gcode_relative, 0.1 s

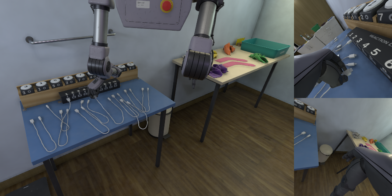R 190 -250 205, 0 0 -100, 100 0 0, 96, tips 15 -12 123, 26 105 124, 5 106 125, -16 106 122, -40 102 103. L 158 390 51, -1 0 -100, 70 -71 -1, 11, tips 13 -35 124, 22 -60 125, 5 -60 125, -12 -41 58, -27 -38 53. Base. Camera -812 -65 695, 84 8 -54, 12 -99 4

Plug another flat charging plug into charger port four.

T2 G91 G1 X1.4 Y16.5 Z-4.2 A0.3 B0.2 C-0.5 S0.2
T2 M100 (little) -0.1 -0.2 -1.0
